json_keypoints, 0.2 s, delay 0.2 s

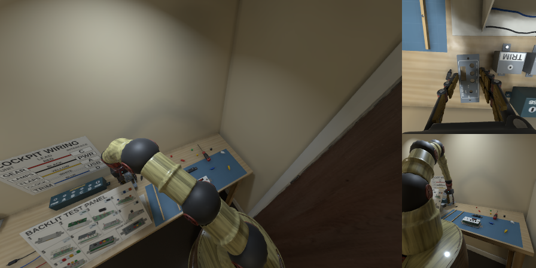R 634 414 911, 0 0 -100, -16 99 0, 56. Base. Camera 55 164 1773, 64 -31 -71, -43 -90 1
{"arm": {"points": [633.6, 413.9, 1030.6, 639.7, 376.5, 910.5, 627.8, 451.7, 910.6]}, "base": [0.0, 0.0, 0.000]}

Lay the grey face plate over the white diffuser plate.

{"arm": {"points": [625.0, 327.2, 1067.2, 638.5, 295.9, 947.2, 610.6, 357.6, 947.1]}, "base": [0.0, 0.1, 0.000]}
